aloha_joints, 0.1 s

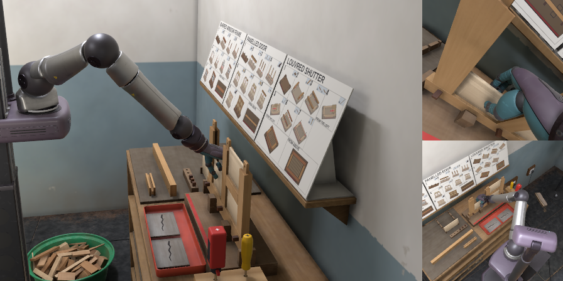R joints 53 68 35 87 2 -3 -50, 636 -217 944, 14 1 -99, 99 2 14, 14, tips 16 34 124, 22 64 124, 3 63 123, -10 40 66, -21 39 59. Torso joints 840. Camera 156 -1708 1653, 27 90 -35, 96 -28 3
[0.921, 1.178, 0.619, 1.516, 0.030, -0.060, -0.873, 0.15, 0.016, 0.034, 0.124, 0.022, 0.064, 0.124, 0.003, 0.063, 0.123, -0.010, 0.040, 0.066, -0.021, 0.039, 0.059, 0.840]

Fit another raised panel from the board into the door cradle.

[0.922, 1.181, 0.620, 1.516, 0.029, -0.058, -0.874, 0.44, 0.015, 0.017, 0.124, 0.023, 0.076, 0.125, 0.004, 0.076, 0.125, -0.011, 0.040, 0.066, -0.021, 0.039, 0.059, 0.840]
